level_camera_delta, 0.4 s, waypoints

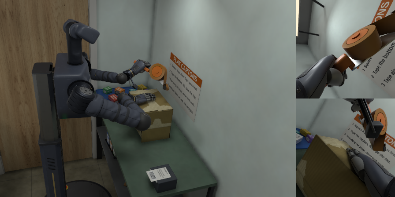R 39 977 1583, 32 90 30, 66 -44 61, 29, tips 51 105 74, 27 144 96, 4 154 101, -18 145 97, -40 123 85. L 69 766 1765, 64 23 74, -42 90 8, 0, tips 16 -58 108, 20 -39 79, 5 -33 76, -8 -27 74, -18 -28 73. Base. Camera 1153, 4 50 87, 100 -8 0

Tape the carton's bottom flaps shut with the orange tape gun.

R500511496497501504485t498500501i500499501m498488512r501494506l500500500 L556460429526521507500t501482487i500503493m501501495r500500497l502500497 B500500500
